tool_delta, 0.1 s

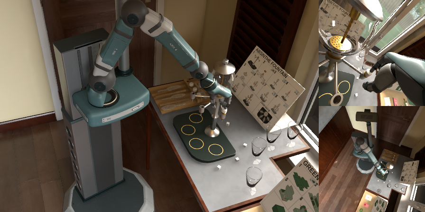R 310 1102 1215, 2 100 0, 100 -1 -4, 21, tips 15 21 124, 15 72 125, 6 43 74. Base. Camera 1415, 2 67 74, 100 -4 0

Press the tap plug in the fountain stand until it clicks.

R500499514501500500501t500500500i500501500m500501500
